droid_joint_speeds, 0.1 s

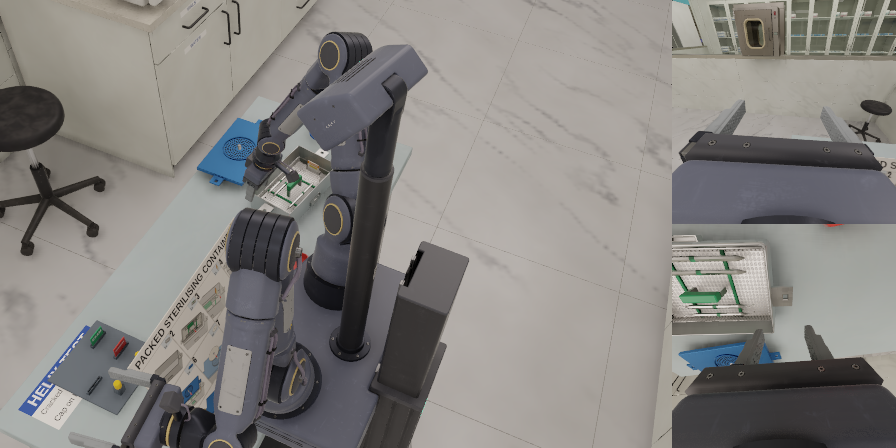R joints 34 25 8 122 -58 19 29, 391 -356 117, 23 -3 -97, 9 100 0, 58. L joints 93 -22 -8 144 87 89 32, 249 414 419, 99 15 -7, 15 -98 -10, 110. Torso joints 572. Base. Camera -220 701 1421, 22 -61 -76, -91 -40 6

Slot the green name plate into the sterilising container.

[-0.85, 0.32, -0.11, -0.14, -0.13, 0.31, 0.76, 0.47, 0.00, 0.00, 0.00, 0.00, 0.00, 0.00, 0.00, 0.00, 0.000, 0.000, 0.000, 0.00]
